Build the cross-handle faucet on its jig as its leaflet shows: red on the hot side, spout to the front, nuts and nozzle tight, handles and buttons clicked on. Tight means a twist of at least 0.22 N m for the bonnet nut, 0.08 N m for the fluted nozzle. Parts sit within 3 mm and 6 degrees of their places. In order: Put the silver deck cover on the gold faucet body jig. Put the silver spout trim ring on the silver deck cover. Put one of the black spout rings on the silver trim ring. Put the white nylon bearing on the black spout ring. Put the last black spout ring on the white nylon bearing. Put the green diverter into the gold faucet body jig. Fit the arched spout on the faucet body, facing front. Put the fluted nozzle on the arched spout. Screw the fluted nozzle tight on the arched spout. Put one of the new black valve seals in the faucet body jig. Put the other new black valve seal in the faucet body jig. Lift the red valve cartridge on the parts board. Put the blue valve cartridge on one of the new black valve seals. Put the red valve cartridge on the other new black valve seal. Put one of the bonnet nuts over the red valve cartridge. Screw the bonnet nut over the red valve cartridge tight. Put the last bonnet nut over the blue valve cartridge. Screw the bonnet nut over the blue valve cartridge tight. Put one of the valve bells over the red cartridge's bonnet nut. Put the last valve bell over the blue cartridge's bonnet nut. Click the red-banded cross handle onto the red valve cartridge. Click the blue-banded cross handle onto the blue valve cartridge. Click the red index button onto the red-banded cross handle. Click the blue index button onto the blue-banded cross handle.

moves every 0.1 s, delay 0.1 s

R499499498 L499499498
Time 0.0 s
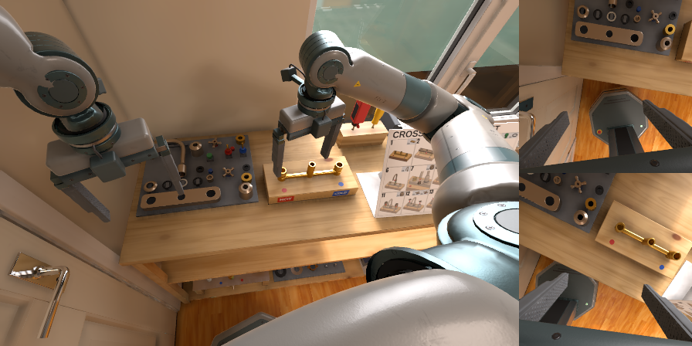C552 R527616349500600500591500542128e604584349 L445601313500600500591500542128e412466272 E475552

R496492497e495495505
R491482495e489487511
R484470492e481474519 L500499499
R478460489e474466524
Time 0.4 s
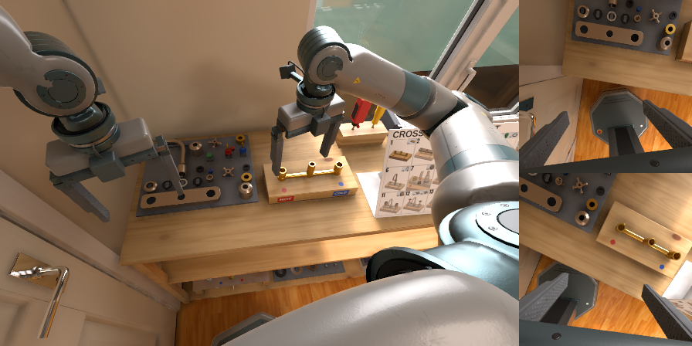C552 R526614349500600500591500542128e603582350 L444601313500600500591500542128e412466272 E475552

R476459489e473460525
R479463490e478461520
R486474493e486469513
R493484495
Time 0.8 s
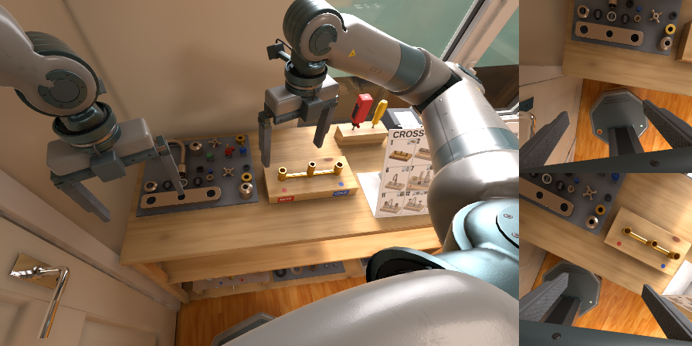C552 R519602346500600500591500542128e596571357 L445601313500600500591500542128e413466272 E475552

L500500498
hold
hold
hold
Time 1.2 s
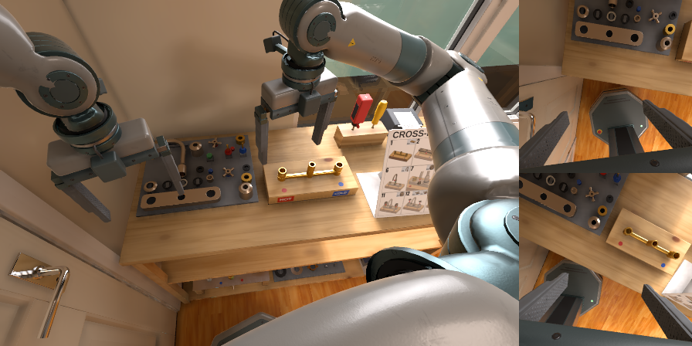C552 R518600346500600500591500542128e594566359 L445602313500600500591500542128e412466272 E475552

hold
hold
R499499497
R498498497
hold
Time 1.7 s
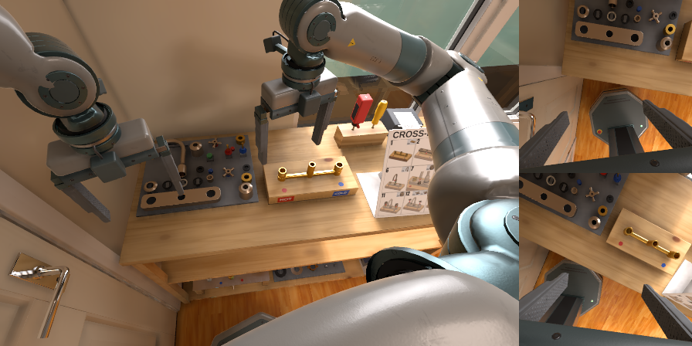C552 R518600345500600500591500542128e594566359 L445602313500600500591500542128e412466272 E475552

hold
R499499498
hold
hold
B500497497
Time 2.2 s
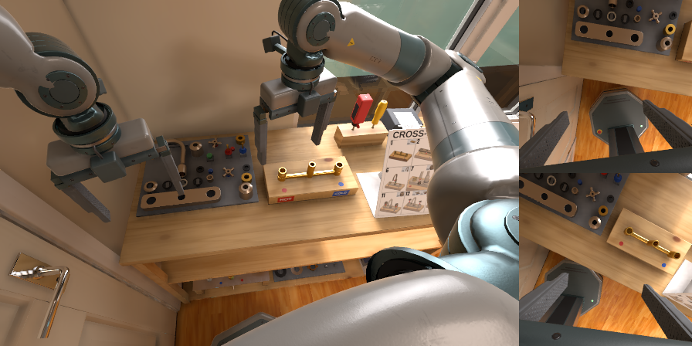C552 R518600345500600500591500542128e594566359 L445602313500600500591500542128e412466272 E475552

B501490487
B502478474
B502466460
B502455447
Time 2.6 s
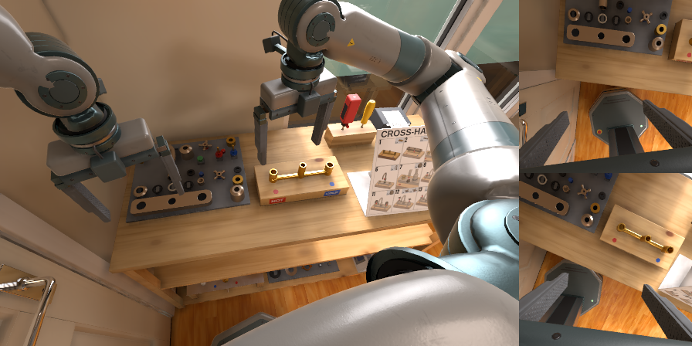C552 R519599345501600500591499542128e593566361 L445602313501600500591499542128e413466271 E475552

B502446436
B502440429
B501436424
B501434422
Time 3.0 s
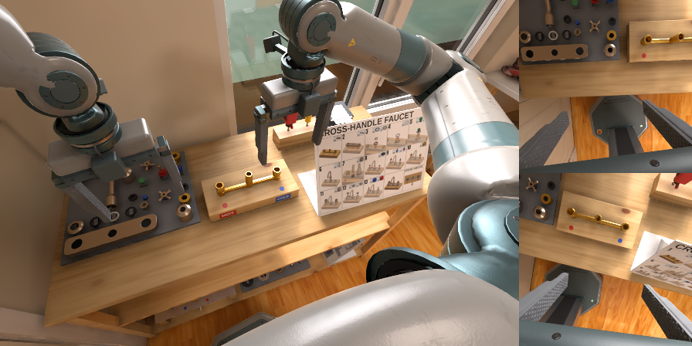C553 R518600345500600500591500542128e588566359 L445602312500600500591500542128e409466267 E475552

B501435423
B501438426
B501444432
B501451441
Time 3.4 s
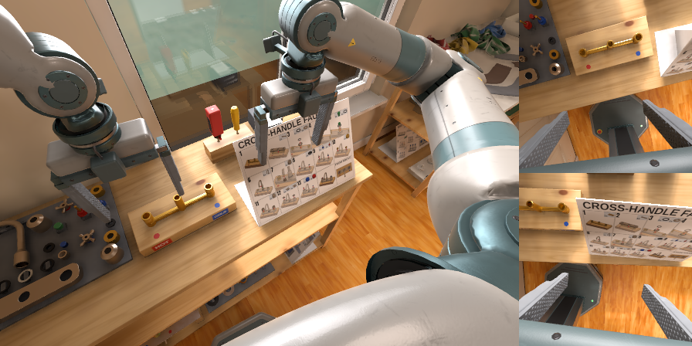C553 R518600345500600500591500542128e587566359 L445602312500600499591500542128e408466267 E475552

B502461453
B502472466
B501484480
hold
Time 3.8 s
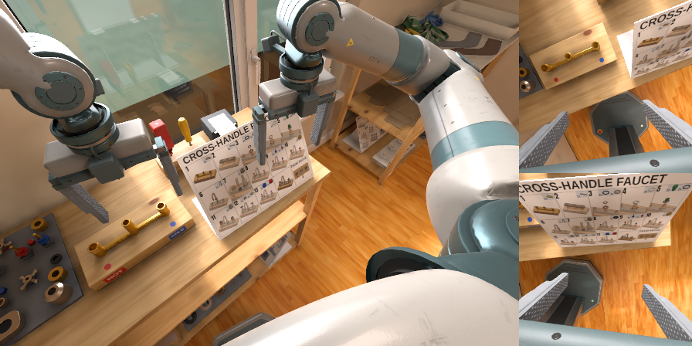C553 R517600344499600500591501542128e591566359 L444601312499600499591501542128e410466271 E475552

hold
hold
hold
hold
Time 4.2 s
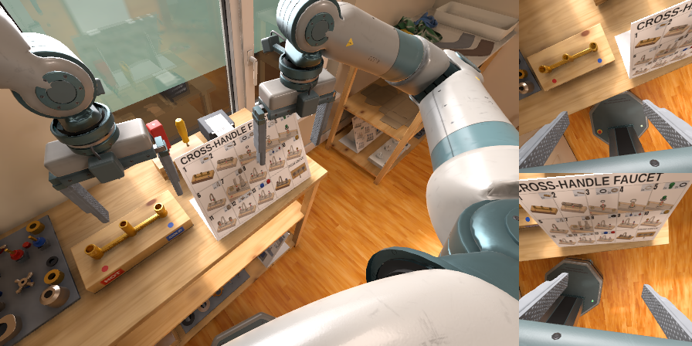C552 R518599345500600500591500542128e594566360 L445602313500600500591500542128e413466273 E475552

hold
hold
hold
hold
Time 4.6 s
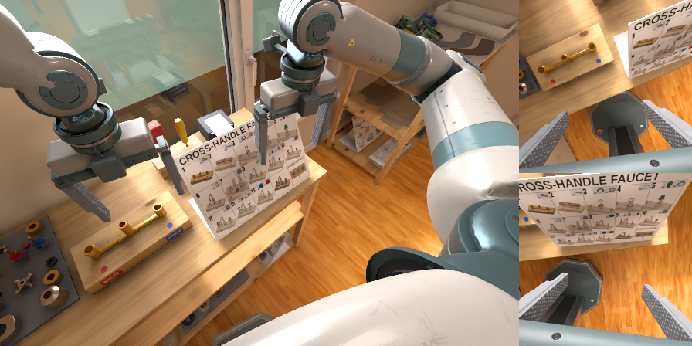C552 R518600345500600500591500542128e593566359 L445602313500600500591500542128e412466272 E475552

R499499498
L500499500501501500500
L499500502502504499500
L497500505503508498500
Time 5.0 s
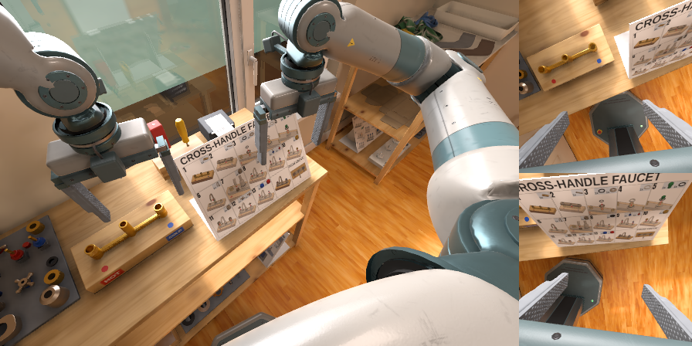C552 R518600345500600500591500542128e594566359 L445602313500600500591500542128e413466272 E475552

L495500507505512497500
L493500510506515497500
L492500512509519496500e470511496
L491500515511523496500e463515494
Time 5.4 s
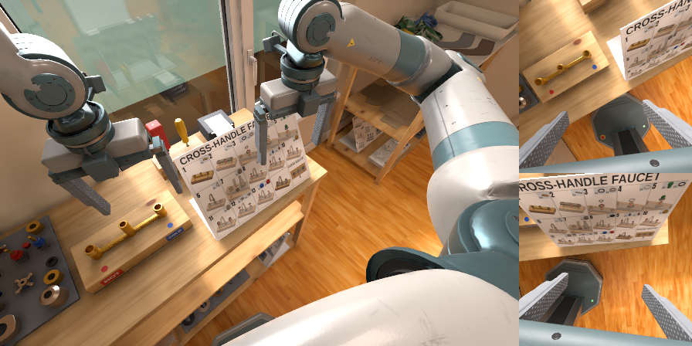C552 R518600345500600500591500542128e594566359 L443602316503600505595496530128e408467271 E475552

L491500517513526495500e457518492
L490500519515529496500e454520489
L490499519517532496500
L490498520519534497500
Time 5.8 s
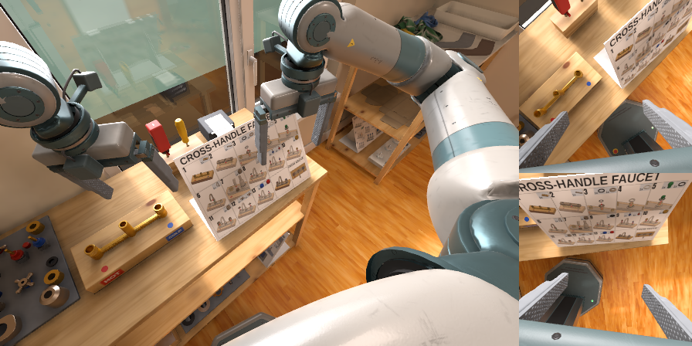C552 R518600345500600500591500542128e594566359 L441602321511598516599488501128e396472269 E475552

L490496520522536497500e447529481
L490495518524537498500e445533478
L491494516526538499500e443537474
L491493514528538501500e445539472
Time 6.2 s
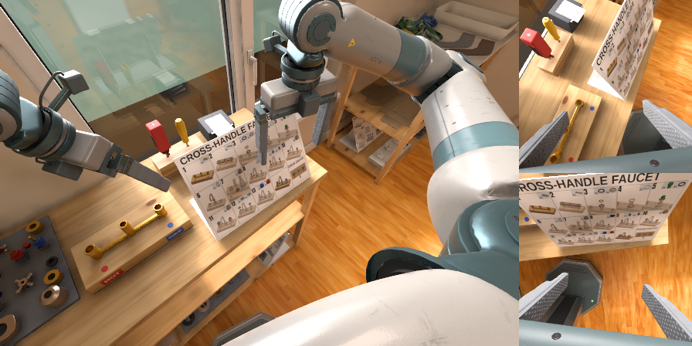C552 R518600345500600500591500542128e594566359 L438601328524592531591490460128e380479263 E475552

L490492511530538503500e447542469
L490491508532537504500e449543465
L490490504533536506500e451545462
L490489499534534507500e456545460
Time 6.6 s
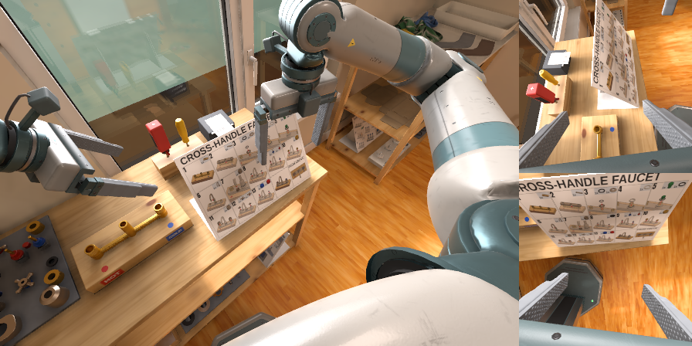C552 R518600345500600500591500542128e594566359 L435599332538580546567511426128e364491254 E475552

L490489495535532509500e460545458
L490490492535530510500e464545457
L490491488534528512500e468543456
L490492485533526513500
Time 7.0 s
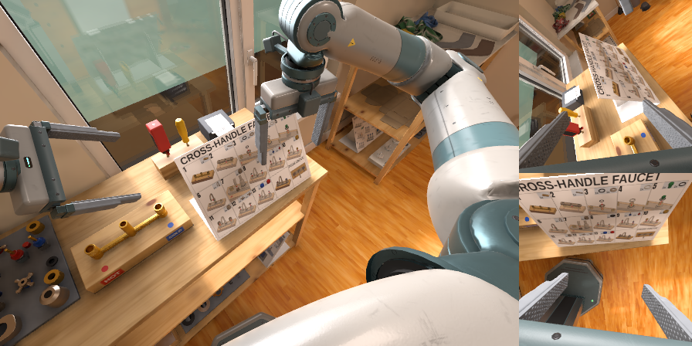C552 R518599345500600500591500542128e594566359 L432596331550564558536545418128e351505241 E475552

L490493483532524514500
L491495481530521514500
L492496480528519514500
L493498480526517513500
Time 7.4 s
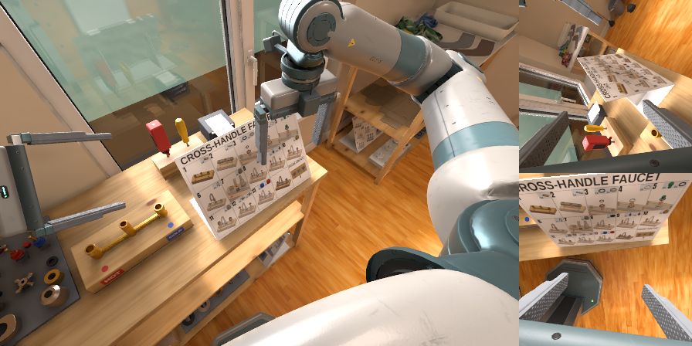C552 R518600345500600500591500542128e594566359 L429594326557551564507575434128e343518227 E475552

L493499481523515512500
L494500482520512511500
L495500484517510511500
L497500486514508509500
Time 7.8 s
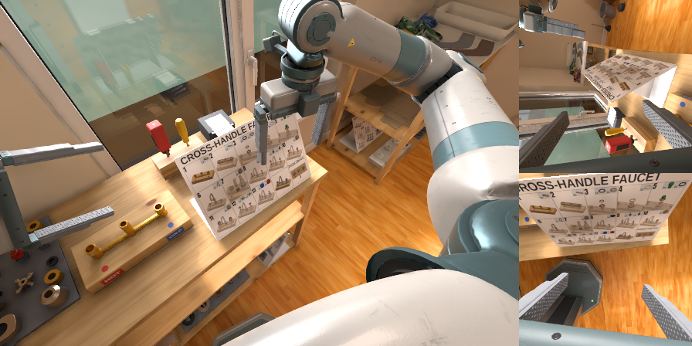C552 R518600345500600500591500542128e594566360 L426594321562543566487588455128e339527216 E475552

L498500489511506507500
L499500491508504505500
L499500494505503503500
hold
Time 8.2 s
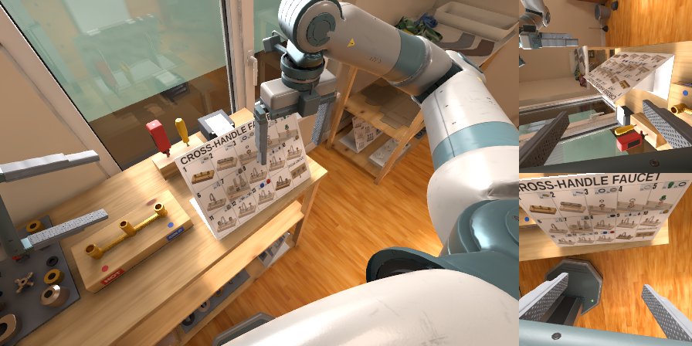C552 R518600345500600500591500542128e594566360 L425594318563539567478592467128e338532209 E475552

hold
L501499499
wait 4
L502498499
hold
hold
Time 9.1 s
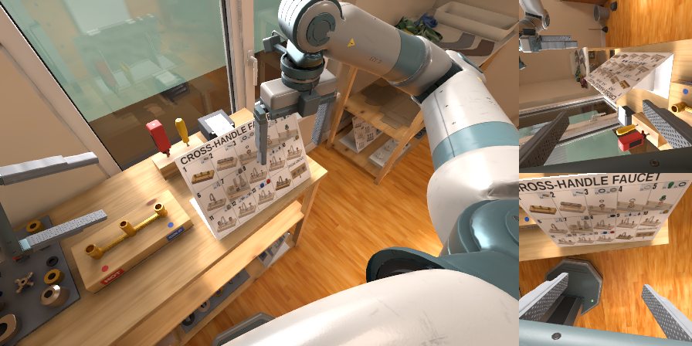C552 R518600345500600500591500542128e594566360 L425594317563539567477592469128e338532208 E475552

L502499498
hold
hold
L501499499
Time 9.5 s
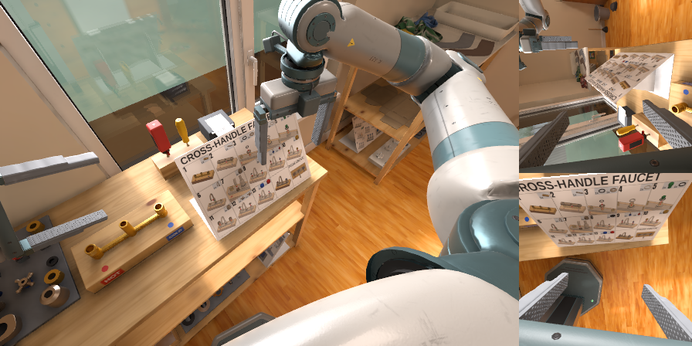C552 R518600345500600500591500542128e594566360 L425594317563539567477592469128e338532208 E475552

hold
L501498500501500501500
L501495501503502502500
L502491502506505503500
L502486504510509505500
L503482505514512507500
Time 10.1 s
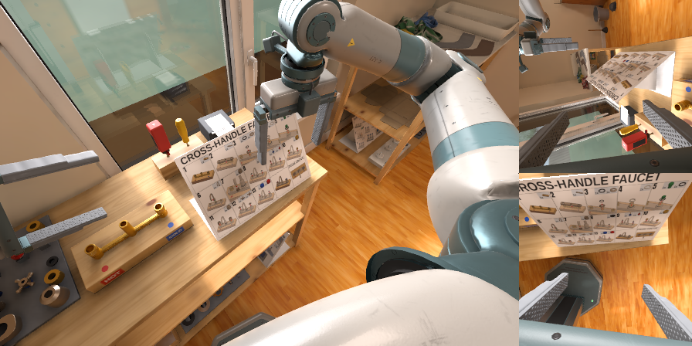C552 R518600345500600500591500542128e594566360 L426592318564538567474593473128e338532209 E475552

L502478506518516509500e499506503
L502477504521519512500e499508503
L499478501523522515500e499506503
L496481498524525519500e499505504
